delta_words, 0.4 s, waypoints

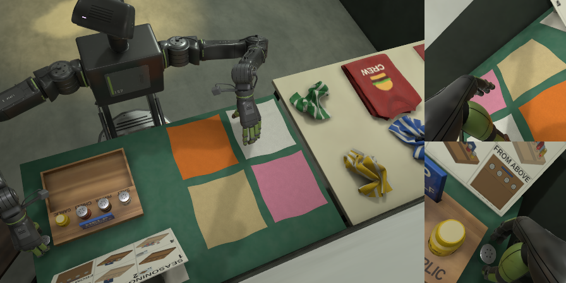R -461 1182 170, -1 100 0, 45 1 -89, 48, tips 15 15 125, 24 78 126, 6 78 126, -10 40 66, -21 39 60. L 219 1010 555, 0 100 0, -38 0 93, 96, tips 15 12 123, 21 -106 124, 4 -106 125, -13 -107 122, -28 -104 102. Base. Camera 1216, 10 89 44, 99 -11 0

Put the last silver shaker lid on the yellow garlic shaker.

R down 11 close 1t500500500i500500500m500500500r500500500l500500500 L right 0 B500500500
